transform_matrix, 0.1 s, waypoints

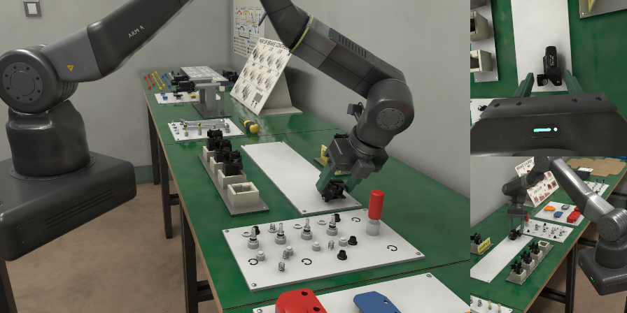R 393 -495 38, 21 44 -87, 74 -66 -16, 61. Base. Camera -393 -738 406, 79 50 -35, 54 -84 0
matrix: 0.642 0.737 0.211 0.393 0.609 -0.657 0.444 -0.495 0.466 -0.157 -0.871 0.038; gripper: 0.061
base: 0.000 0.000 0.000

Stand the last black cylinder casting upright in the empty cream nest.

matrix: 0.648 0.733 0.209 0.394 0.605 -0.661 0.443 -0.493 0.463 -0.160 -0.872 0.034
